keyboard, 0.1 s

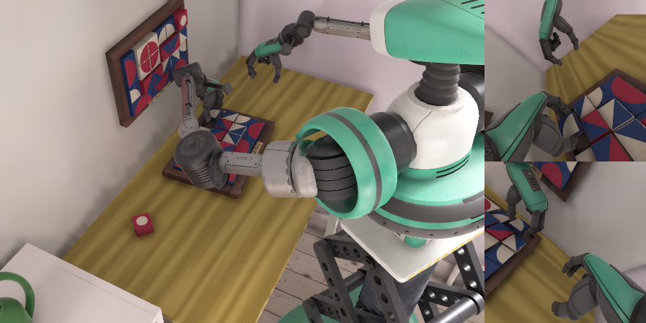R 78 952 1291, 0 100 0, -93 0 37, 57, tips 15 11 125, 24 83 126, 6 83 125, -10 40 66, -21 39 60. L -78 988 1165, -1 100 -1, -38 -1 -93, 38, tips 15 -18 124, 24 -71 125, 7 -71 125, -10 -43 56, -22 -42 51. Base. Camera 1045, 1 72 70, 100 -1 0

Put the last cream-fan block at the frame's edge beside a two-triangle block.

R> x1 L> f7 x15
